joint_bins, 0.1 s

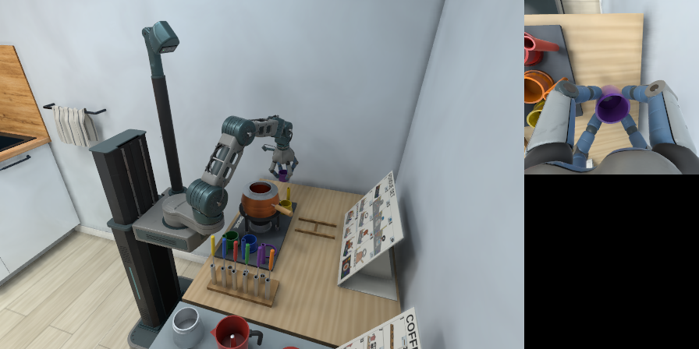R joints 18 -85 33 78 -6 57 33, 390 423 976, 2 20 -98, 76 63 15, 52, tips 0 -35 157, 36 0 157, 0 36 157, -35 0 157. Torso joints 591. Base. Camera 656 -794 1671, -26 83 -49, 95 30 0

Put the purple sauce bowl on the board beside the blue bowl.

125 132 122 126 133 147 122 60 128 128 128 128 128 128 128 128 128 128 128 128 128 128 128 128
